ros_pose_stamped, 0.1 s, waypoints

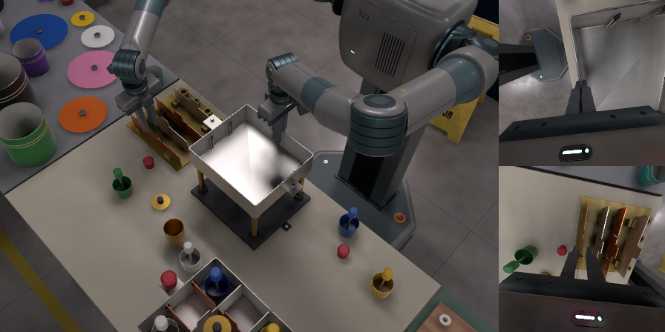R 609 -427 919, -7 0 -100, -100 0 7, 20. L 409 -81 993, -1 0 -100, 100 0 -1, 3. Base. Camera 1089 481 2111, -40 -40 -82, -71 70 1
right_pose: {position: {x: 0.6093, y: -0.4270, z: 0.9194}, orientation: {x: 0.707, y: -0.706, z: -0.025, w: 0.026}}
right_gripper: {position: 0.0200}
left_pose: {position: {x: 0.4092, y: -0.0813, z: 0.9931}, orientation: {x: -0.706, y: -0.709, z: 0.002, w: 0.002}}
left_gripper: {position: 0.0028}
base: {forward: 0.0000, left: 0.0000, turn_left: 0.000}

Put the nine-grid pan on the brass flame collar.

right_pose: {position: {x: 0.6087, y: -0.4268, z: 0.9198}, orientation: {x: 0.707, y: -0.706, z: -0.025, w: 0.026}}
left_pose: {position: {x: 0.4101, y: -0.0806, z: 0.9872}, orientation: {x: -0.709, y: -0.706, z: 0.001, w: 0.000}}
left_gripper: {position: 0.0000}
base: {forward: 0.0007, left: 0.0000, turn_left: 0.001}
